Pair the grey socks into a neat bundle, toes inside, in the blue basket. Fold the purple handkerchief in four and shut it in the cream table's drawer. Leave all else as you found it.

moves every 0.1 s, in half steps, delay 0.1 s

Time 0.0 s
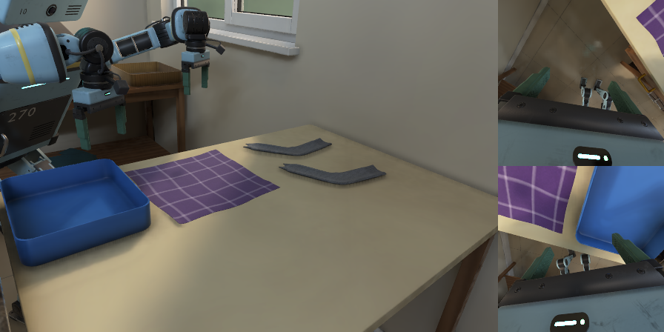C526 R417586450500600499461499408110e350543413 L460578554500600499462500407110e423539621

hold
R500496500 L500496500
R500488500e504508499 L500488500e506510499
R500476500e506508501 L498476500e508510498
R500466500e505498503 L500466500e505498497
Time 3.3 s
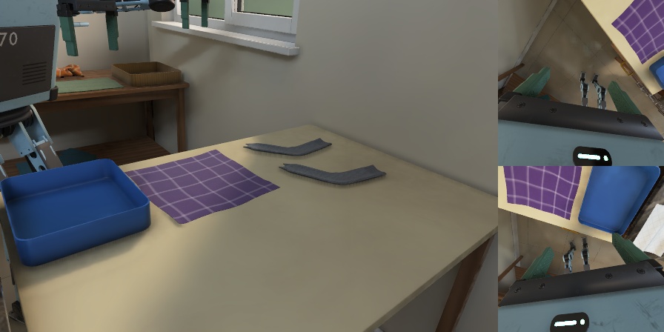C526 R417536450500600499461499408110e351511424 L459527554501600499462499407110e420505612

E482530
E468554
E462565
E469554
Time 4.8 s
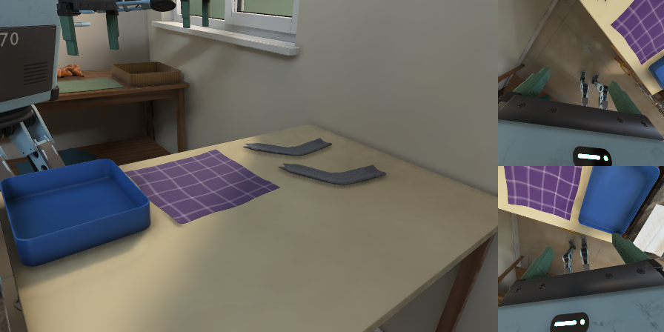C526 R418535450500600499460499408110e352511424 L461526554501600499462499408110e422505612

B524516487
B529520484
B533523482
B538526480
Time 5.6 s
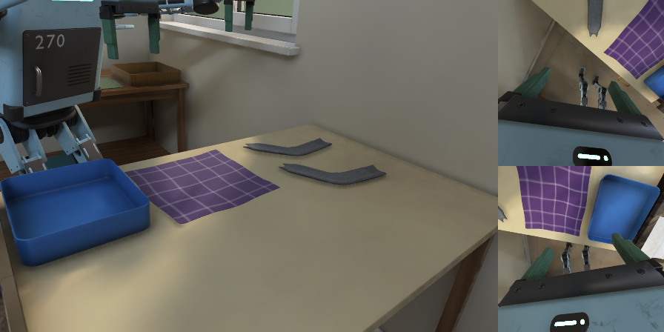C526 R445535443500600499449499414110e376511425 L501527541500600499451499413110e470505603

B553535471
B554536470
B554536471
B554536471
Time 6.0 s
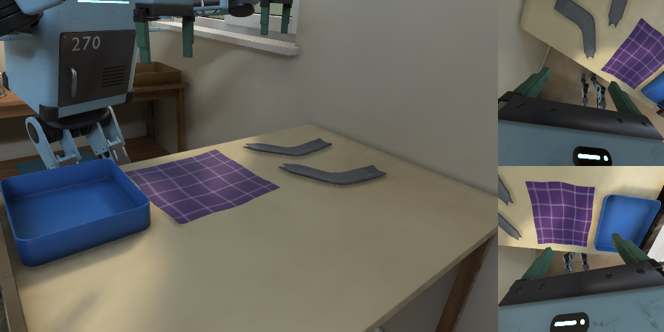C526 R461535437500600499443499418110e389511425 L525527530500600499444499417110e494505596

B553535471
B551534472
B549533473
B546531475
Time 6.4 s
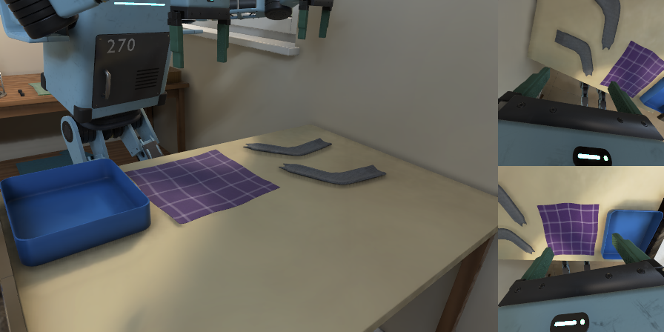C526 R479535428499600499436499423110e406511423 L550527515500600499437499422110e526505584

B543529476
B539527478
B535524481
B530520484
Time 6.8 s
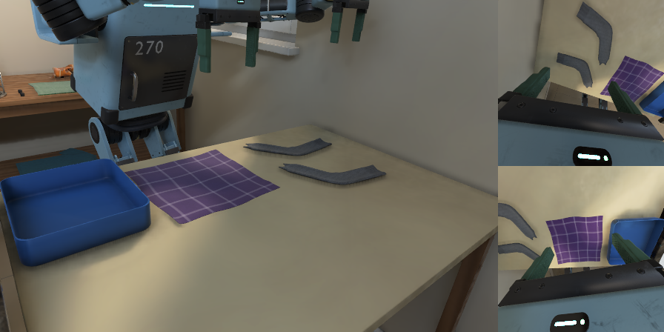C526 R493535420499600499430499429110e423511419 L572527501500600499431499428110e556505570

B525517487
B520514489
B514510492
B508506495
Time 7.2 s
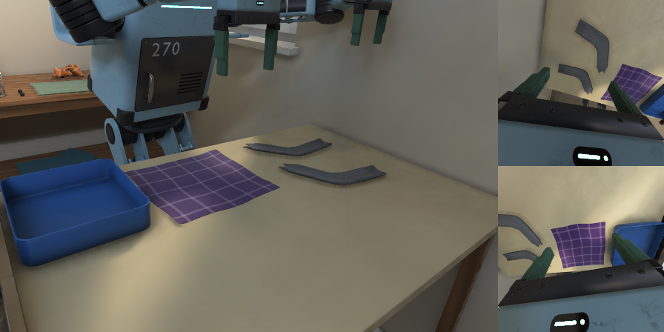C526 R500535416499600499428499431110e428511418 L580527494500600499429499430110e566505564

hold
hold
hold
hold
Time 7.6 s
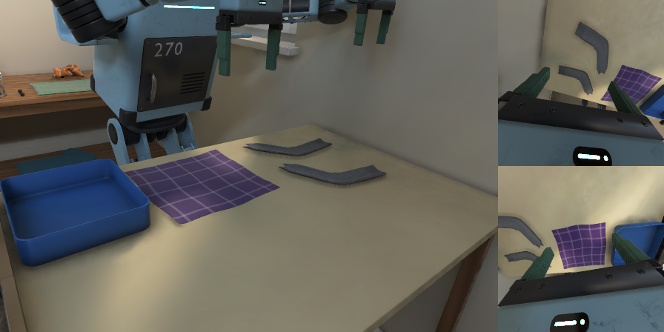C526 R500535415499600499427499431110e430511417 L581527494500600499428499430110e569505563

hold
R513522521501482499492e499498499 L507528496500504500489e502500507
R525544546501464496480e496496499 L514558491500506500471e502500513
R534564566501448493500e501502501 L521584487500508500500e503504511
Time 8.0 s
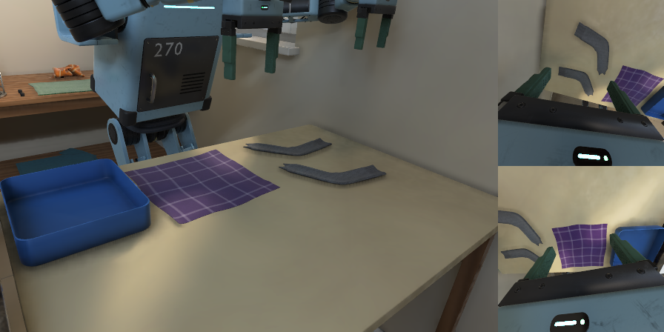C526 R502539419500600500434500425096e429510417 L582531493500600499427499432099e569505563

R542574578503438491487e514520505 L525598485500512500473e503520503
R545584584505434491500e526540511 L528608485500512500500e503540494
R546584585505432491487e532548516 L528608482500512500486e500546489
R545580584504432490500e536546520 L528604482500512500500e495544485
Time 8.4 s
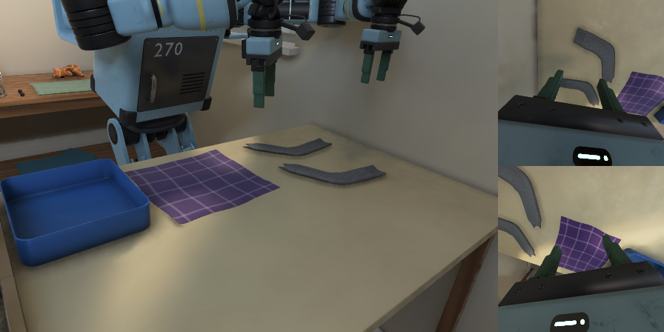C526 R511555436506600504476505403070e433515419 L588553489500600499422500438058e569510564

R545584584504432490488e537548524 L525608482500512500492e494546480
R546582585504434490500 L525606482500512500500e491546475
R545582584503434489488 L526606484500512500494e488546472
R545580584503432489500 L528606482499512499500e485546466
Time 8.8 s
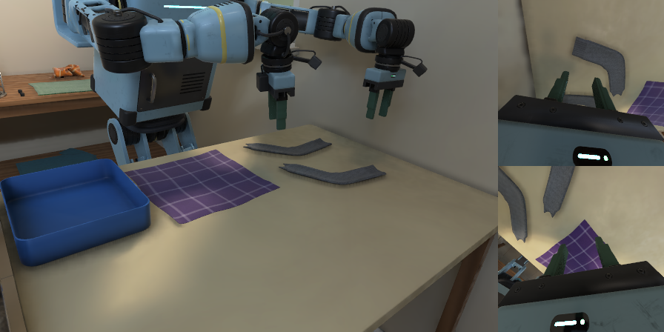C526 R521574455509599511527508404046e441525425 L594576486499600500416500446040e568519559

R543580585503432489495 L526604481499512499497e479546461
R545578586501434487500 L522588485499510499500
R545576584501436487500 L517566488499508499500
R539564572501444487500 L510536493
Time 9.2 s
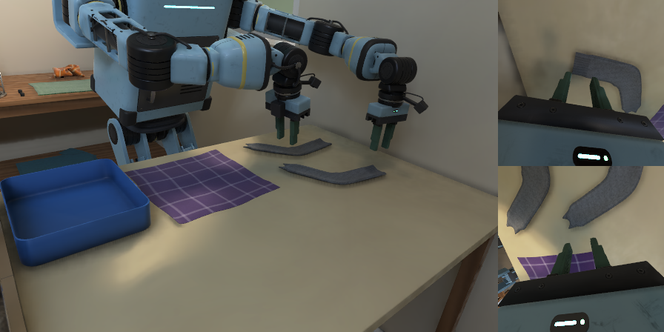C526 R531591474510598518572505431036e451535435 L599597483500600500412500453036e564529551

R530546556501458487500
R516524529500478492500 L500498500500500500500
hold
hold
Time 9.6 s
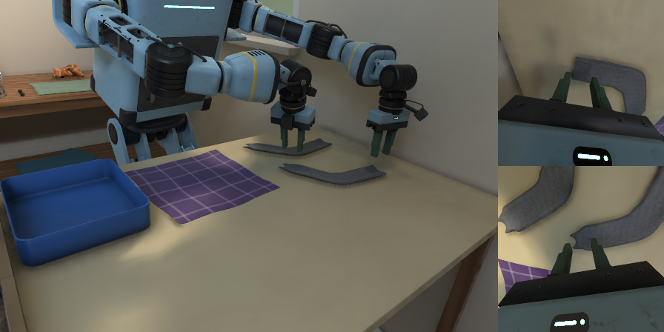C526 R536600484511597521588500452036e458541444 L600600482500600500411500454036e562532548

R500500500
R500504500500500500500 L500504500
R499526501 L500526500
R497548500 L497550500
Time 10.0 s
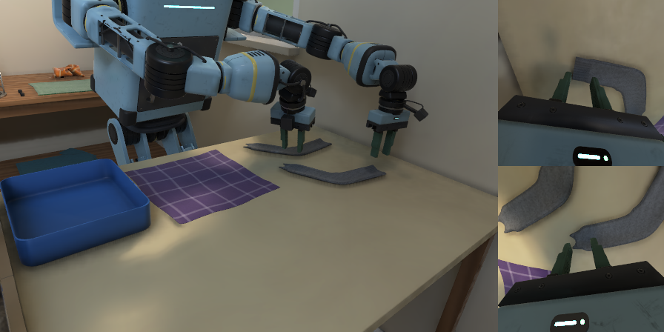C526 R536601484512597521588500452036e458541444 L600601482500600500411500454036e562532548

R497556500e499520510 L497558500
R500548500 L499548499
R500540500 L500542500
R500536500 L499536499
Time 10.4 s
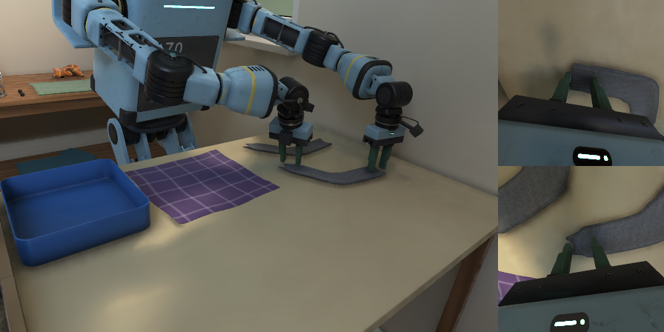C526 R535612484511597521588500452036e457545446 L599612482500600500411500454036e559537545

R501522499 L500522500
R500514500 L499520501
hold
hold
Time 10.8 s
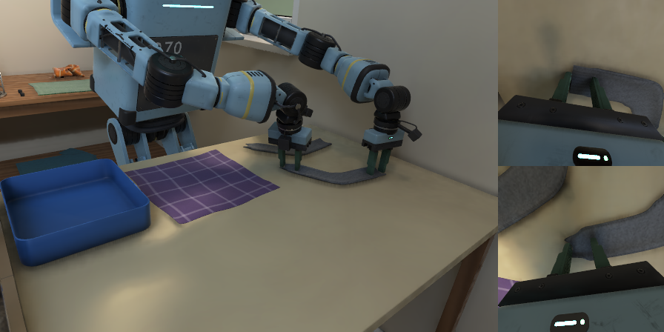C526 R535615484512597521588499452035e457547448 L599614482500600499411500454036e557539543

R504514496500500503490 L494518500501500501490
R508512494500500503490 L489518497501500501490
R511512494501500501490 L489516497501500501490
R511512491501500501490 L487514496501500501490
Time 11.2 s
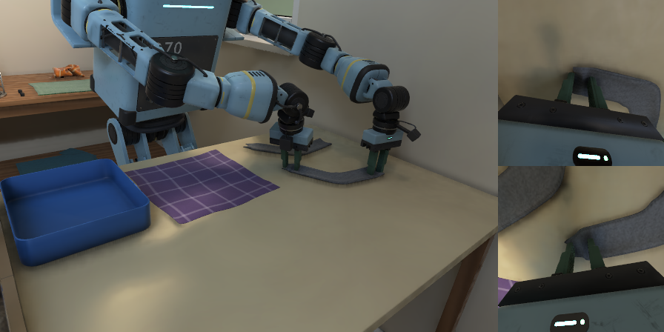C526 R537615484512597521588499452021e458547448 L598614481500600499411500454021e557539543

R511510491501500501490 L487512496501502501490
R511510491499500501493 L487512496501502501492
L493512499501500501495
R503510497500500500495
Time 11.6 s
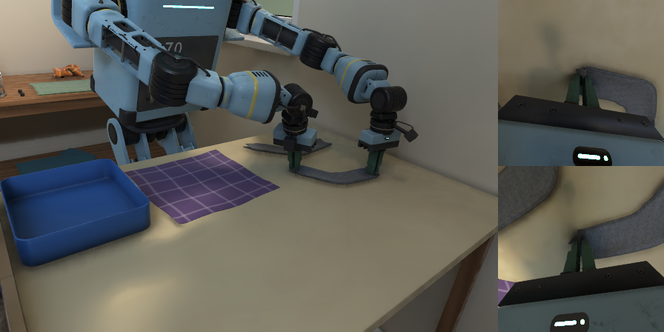C526 R539615483512597521588500452006e459547450 L596614480500600499411500454004e558539544

hold
R500510497
hold
L499512501501500501490
hold
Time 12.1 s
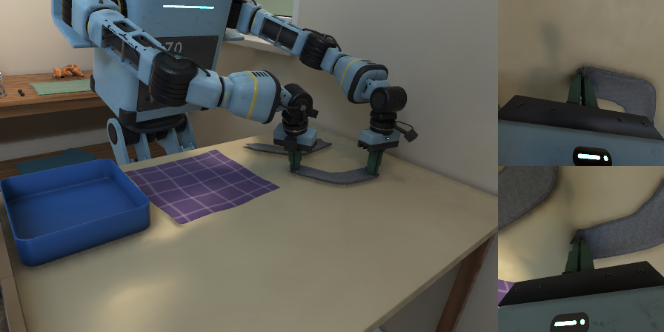C526 R539615482512597521588499452003e459547450 L596614480500600500411500454004e558539544

hold
R500486497 L499488501
R500462497 L499464501
R500444500 L501444501e522466521
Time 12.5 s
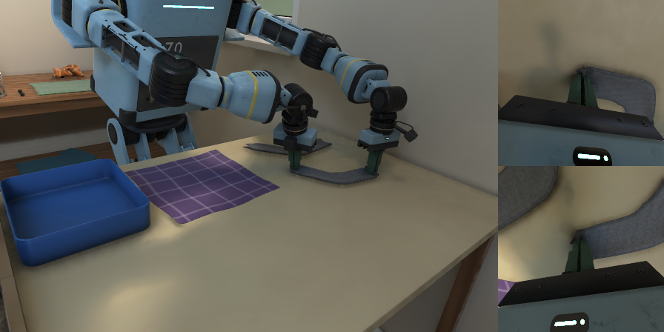C526 R539614482512597521588500452003e459546449 L595614480500600500411500454004e558539544

R499440504 L497440503e519464518
R500440506501500501500 L499440507
R503438506 L503438508500500500500
R500438508503500500500e504466490 L505438513
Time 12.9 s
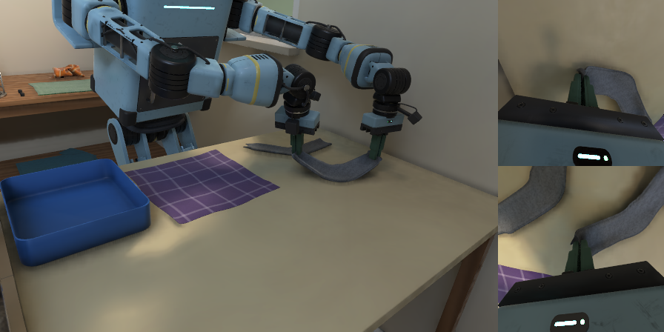C526 R539599483512597521588500452003e460539446 L596599481500600500411500454004e563530550

R500438511503498500500e504466490 L503440514500498500500
R502462507 L500462508
hold
R501500499
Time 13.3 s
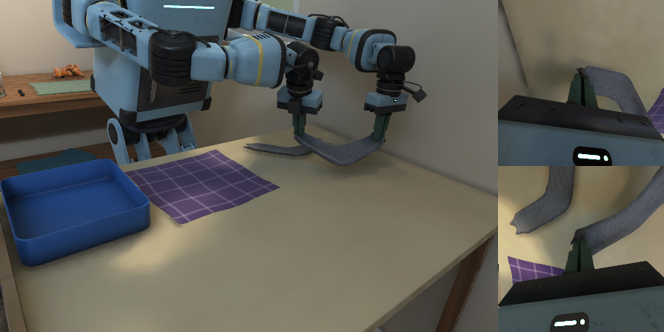C526 R539589484512597523588500452003e460535444 L596589483500600500412500453004e565526554

hold
hold
hold
R499502501
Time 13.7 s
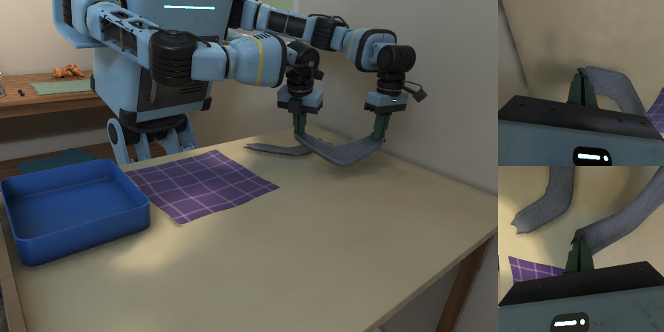C526 R539588484512597523588500452003e460534444 L596589483500600500412500453004e565526554

hold
hold
R500502500 L499502501
hold
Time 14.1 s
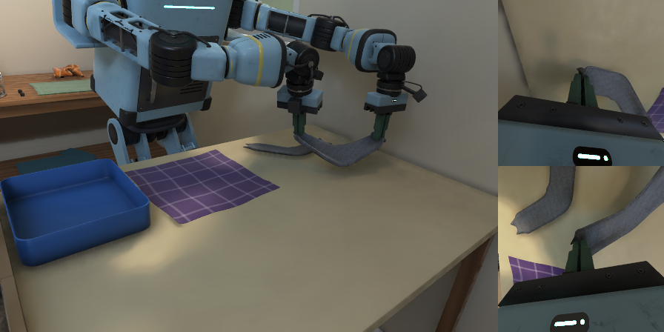C526 R539589484512597523588500452003e460535444 L596589483500600500412500453004e565526554

hold
B499498501
B495493504
B490487509
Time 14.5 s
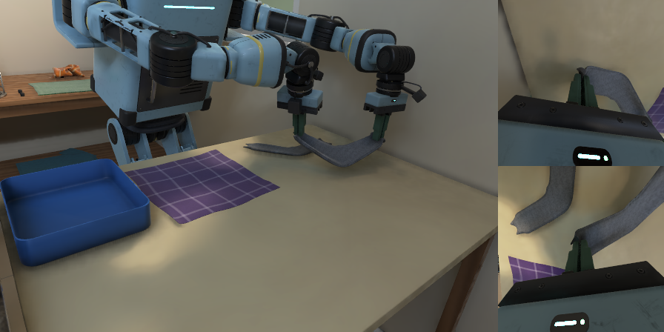C526 R539589485512597523588500453003e460535444 L596589484500600500412500453004e565526554

B486480514
B482473518
B480469520
L499500499 B479468522
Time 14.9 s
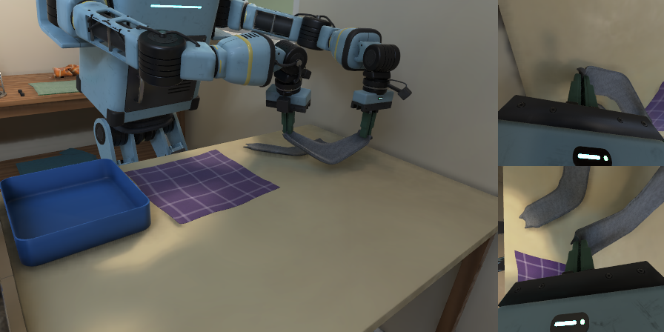C526 R530589488511597523590500457003e454535444 L587589489500600500414500449004e555526557

B479468522
B479470520
B482473518
B486479515
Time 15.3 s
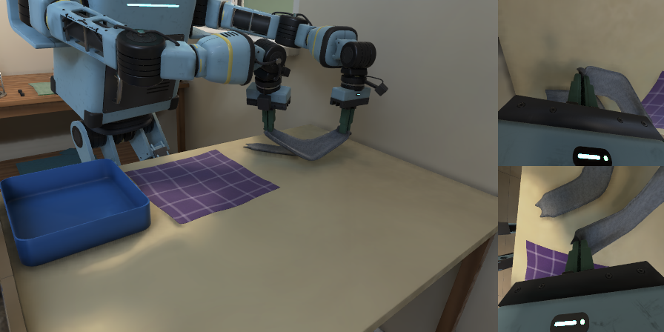C526 R517589491510597524593500463003e444535442 L573589496500600500417500444004e537526562

B490485510
B495493505
hold
hold
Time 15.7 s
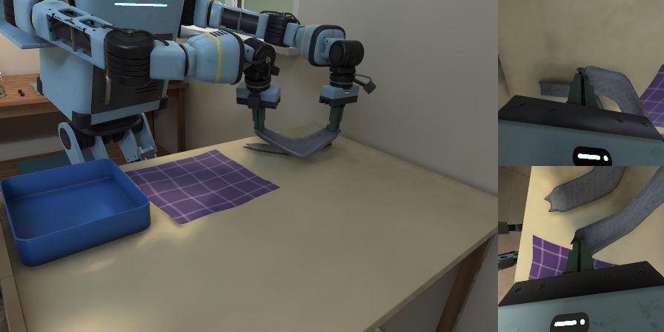C526 R512589491509597524594500465003e439535441 L568589498500600500419500441004e528526564

hold
hold
R497500500
hold
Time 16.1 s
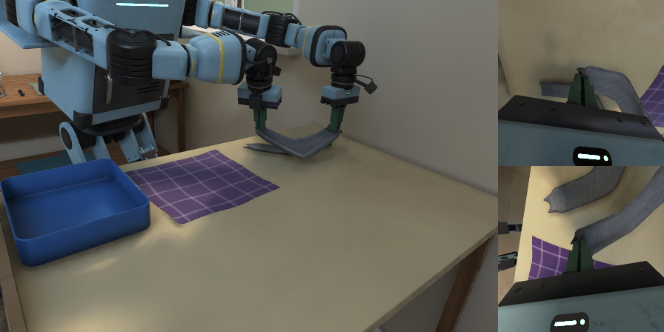C526 R512589492509597524594500465003e440535441 L569589498500600500419500441004e529526564

hold
hold
hold
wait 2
R502502516504498499500 L502502522500498500500
